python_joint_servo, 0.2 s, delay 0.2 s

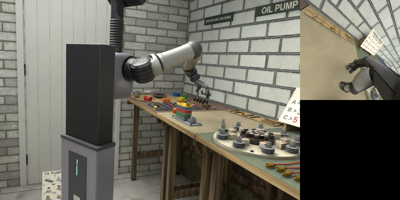R joints 119 29 47 82 -95 -81 115, 587 -209 983, 0 1 -100, 38 -92 -1, 35, tips 12 16 104, 20 63 106, 5 63 105, -8 34 55. Torso joints 776. Base. Camera -834 -907 1203, 78 60 -16, 62 -78 6
arm.servo_j([2.074, 0.500, 0.815, 1.435, -1.652, -1.417, 2.010])
arm.gripper.move(0.035)
arm.move_thumb(0.012, 0.016, 0.104)
arm.move_index(0.020, 0.063, 0.106)
arm.move_middle(0.005, 0.063, 0.105)
arm.move_ring(-0.008, 0.034, 0.055)
torso.move(0.776)
base.move(0.000, 0.000, 0.000)

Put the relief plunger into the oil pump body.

arm.servo_j([1.985, 0.629, 0.800, 1.237, -1.753, -1.087, 1.506])
arm.move_thumb(0.012, 0.015, 0.104)
arm.move_index(0.020, 0.064, 0.106)
